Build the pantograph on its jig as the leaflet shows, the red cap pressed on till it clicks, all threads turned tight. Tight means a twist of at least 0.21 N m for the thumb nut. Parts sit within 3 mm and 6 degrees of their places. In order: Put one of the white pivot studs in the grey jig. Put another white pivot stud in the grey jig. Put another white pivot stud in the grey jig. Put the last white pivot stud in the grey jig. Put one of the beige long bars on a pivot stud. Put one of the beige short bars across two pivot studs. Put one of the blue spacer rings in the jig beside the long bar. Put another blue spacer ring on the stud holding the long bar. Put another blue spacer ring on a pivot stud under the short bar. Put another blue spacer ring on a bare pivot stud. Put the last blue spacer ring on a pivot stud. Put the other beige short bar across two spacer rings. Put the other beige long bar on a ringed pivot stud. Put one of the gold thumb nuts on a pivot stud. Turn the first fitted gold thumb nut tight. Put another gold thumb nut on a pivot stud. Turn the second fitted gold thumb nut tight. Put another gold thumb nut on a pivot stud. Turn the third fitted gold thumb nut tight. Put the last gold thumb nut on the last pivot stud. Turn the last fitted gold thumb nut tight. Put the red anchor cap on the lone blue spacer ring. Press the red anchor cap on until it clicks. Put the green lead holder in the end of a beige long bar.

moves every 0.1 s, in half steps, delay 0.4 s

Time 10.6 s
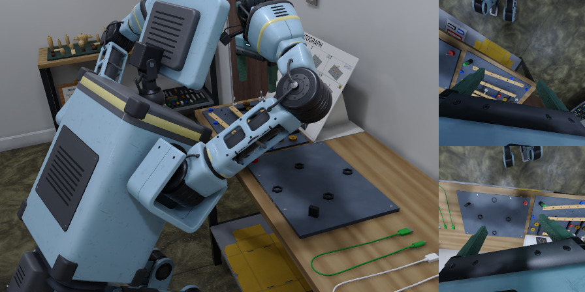C528 R516613539500600499441500581110e536596475 L459625607501600500441500581110e402603648

hold
R500494500 L500494500e507504503
R499482498e494478494 L499482498e518504505
R497466499e490462492 L499468498e519492504
R497454499502500499500e489456495 L499454498502500499500e509472499
R499446498e490454499 L497446499e502458492
R500452500e491456501 L500452500e497456492
R500458500e493458500 L500458500e497458495
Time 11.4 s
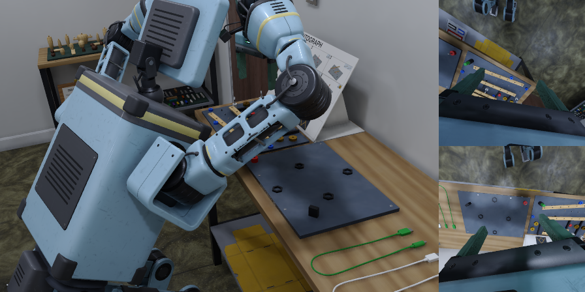C528 R516610539500600499441500581110e535594475 L459622606501600500441500581110e404604649

R501460502e492458498 L501460502e495458496
R501460502e492458498 L501460502e494458494
R500464500e494462499 L500462500e495462496
R500462500e494462499 L500462500e498462497
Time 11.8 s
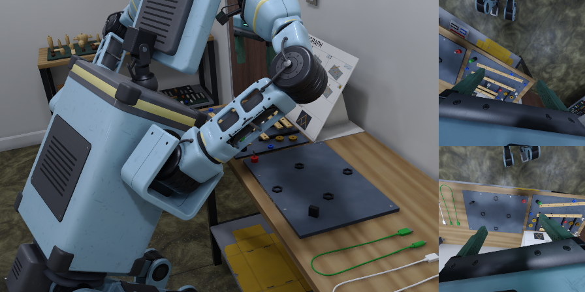C528 R515599539500600500441500581110e533584474 L459611606501600501441500581110e405596648

R503468501e496462498 L501468502e496464498
R504482502498500501500e498472497 L501482502498500501500e496474501
L501496502e498490501
Le500498500
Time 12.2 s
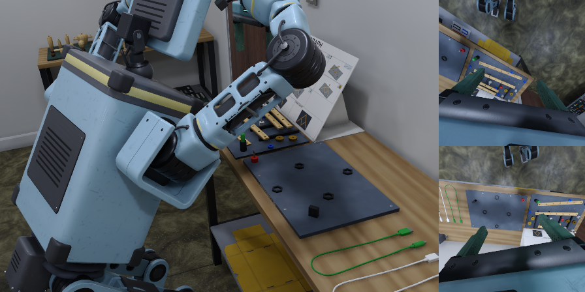C528 R516591539500600500441500581110e531575474 L459602606501600501441500581110e404587647

hold
hold
hold
R505512482
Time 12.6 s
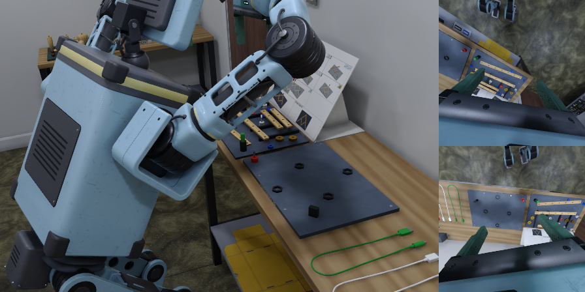C528 R516588539499600499441501581110e531569474 L459599607501600500441500581110e403581646

R515530461
R525544440
R532552429
R533558423e516550415
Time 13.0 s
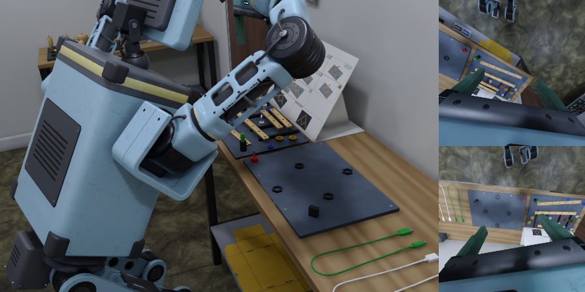C528 R516588539500600499441501581110e531569474 L459599607501600500441500581110e403581646

R530560423e508550414
R530560423e502552415 L500500500
R533558423
R533558423
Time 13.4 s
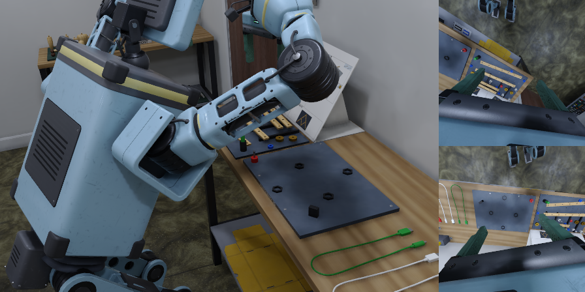C528 R522598526500600499441500581110e535577461 L459599607501600500441501581110e403581646

R533558423
R533558423499500498500
R532556424
R526548435
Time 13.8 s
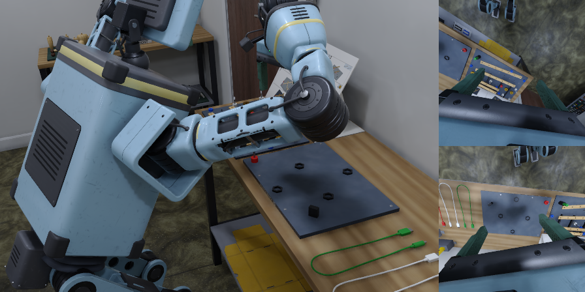C528 R529611509499600499441500581110e536588442 L459599607501600500441501581110e403581646

R523540447
R517530460
R510520475
R505508489
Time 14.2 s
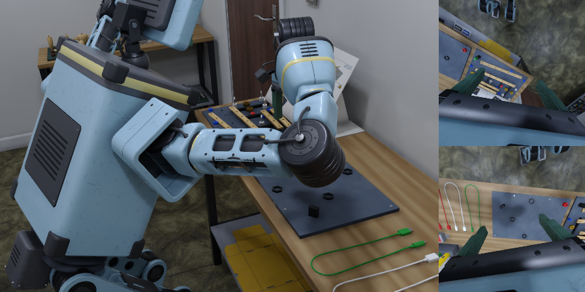C528 R535624492500600499441500581110e531602425 L459599607501600500441501581110e403581646

hold
R500500500
hold
hold
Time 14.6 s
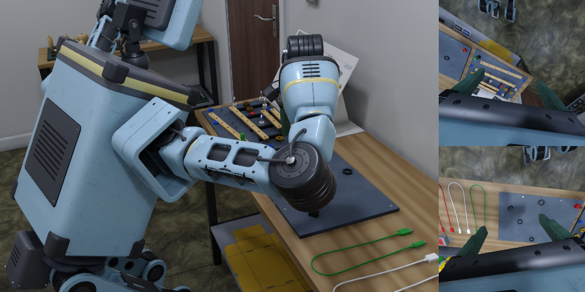C528 R538630484499600499441500581110e526608417 L459599607501600500441501581110e403581646

L501500502
L502504506500504500500
L502508511499506498500
L504510517496510498500
L505512523496514498500
L505518530496516498500e485518510
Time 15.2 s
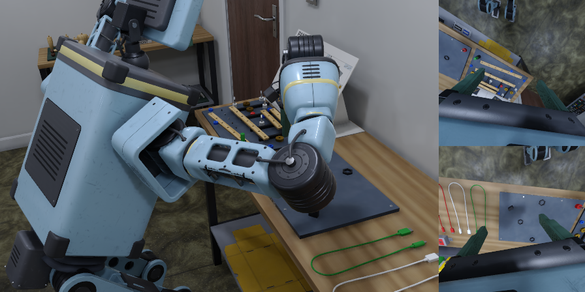C528 R538630484499600499441501581110e526608416 L459599607501600500442500581110e403581646

L504524536495518496500e479522512
L505526540497522495500e478528514
L504530546496524493500e474530515
L503534548496526493500
